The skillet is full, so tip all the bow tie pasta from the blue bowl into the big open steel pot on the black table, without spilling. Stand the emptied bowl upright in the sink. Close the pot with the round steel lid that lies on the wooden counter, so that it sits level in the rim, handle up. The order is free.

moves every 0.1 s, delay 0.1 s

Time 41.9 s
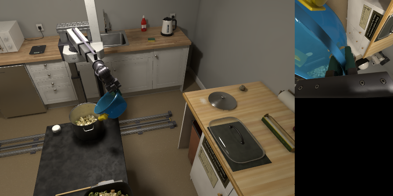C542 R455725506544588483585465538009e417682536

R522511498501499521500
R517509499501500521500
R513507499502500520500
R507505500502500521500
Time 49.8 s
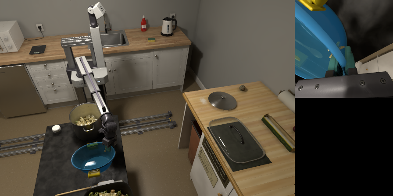C542 R433798446485595474548530583009e430752481

R500501500500500500533
hold
hold
hold
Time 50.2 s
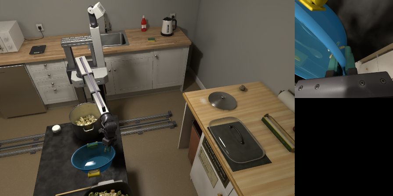C542 R433798446485595474548530583012e430752481

hold
hold
hold
hold
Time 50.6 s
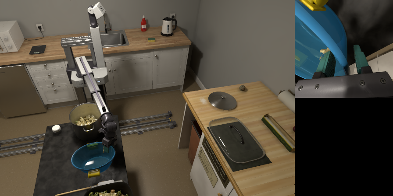C542 R433798446485595474548530583042e430752481

hold
hold
R500500500500500500534
hold
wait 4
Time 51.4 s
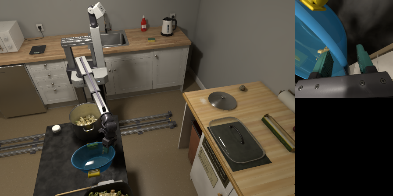C542 R433798446485595474548530583057e430752481

hold
hold
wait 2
R500498500
R500493500e500493500
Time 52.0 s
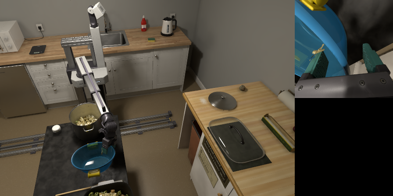C542 R433798446485595474548530583076e430752481

R500486500e500486500
R500479500e500480500
R500472500e501476501
R500468500e501475502
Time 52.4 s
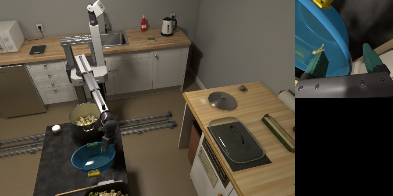C542 R433792446485595474548530583076e430747481

R500469500e501475502
R500469500e500475501
R500469500e500475501
R500469500e500475501
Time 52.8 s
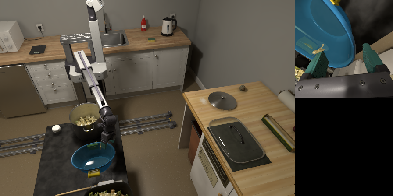C542 R433782446484595473548531582076e430737481

R500470500e500475500
R500470500e500475500
R500469500e500475500
R500471500e499475500
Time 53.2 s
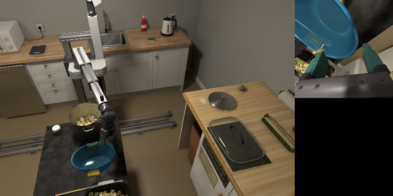C542 R434772446484595473548531582076e430727481

R500477500e499476498
R499485500e499484498
hold
R500500500
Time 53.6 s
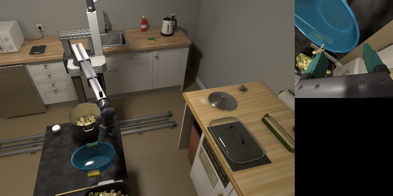C542 R433765446485595474548530583076e430718481

hold
hold
hold
R492500507501500500466
R482501515501501499500
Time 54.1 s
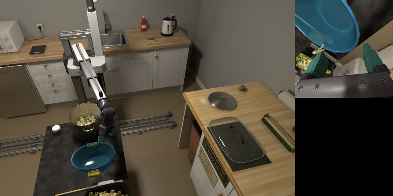C542 R433765446485595474548530583076e430718481

R470501527502502498500
R462501534503503498500
R457502538504503498500
R456502538504503498500
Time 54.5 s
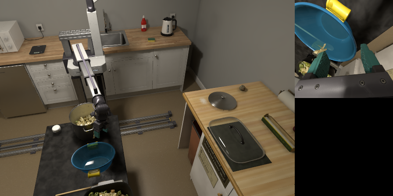C542 R421765456486596478551526582064e420718489

R457502538504503498500
R457502538504503498500
R458502539504504498500
R456501539504504498500
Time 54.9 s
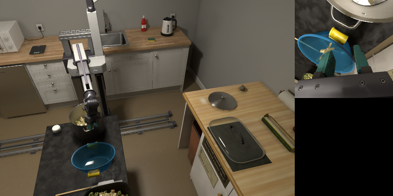C542 R404766471489598483555520581042e403718501

R457501539504504498500
R457501538504505498500
R457501538503505498500
R458501537503505497500
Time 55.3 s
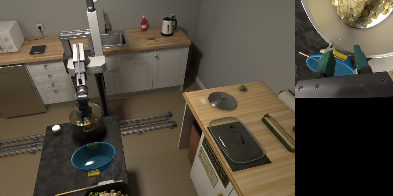C542 R387766486491599488560515578042e387718514

R465501532503504498500
R475501523502503498500
R486501513501502499500
R494500505501501500500
